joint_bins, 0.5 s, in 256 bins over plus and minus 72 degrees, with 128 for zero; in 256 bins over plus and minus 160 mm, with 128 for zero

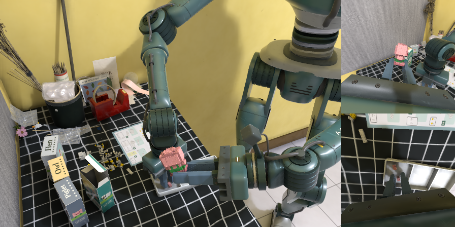R joints 45 42 -66 73 64 -73 -37, 478 -295 22, -3 4 -100, -90 43 4, 15. L joints 57 -13 -56 29 -56 39 -109, 595 -218 223, 23 -95 -21, -95 -17 -28, 24. Torso joints 459. Camera 936 -106 665, -72 -28 -64, -37 93 0

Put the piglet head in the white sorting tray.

138 140 140 149 140 109 144 126 128 128 128 128 128 128 128 0 128
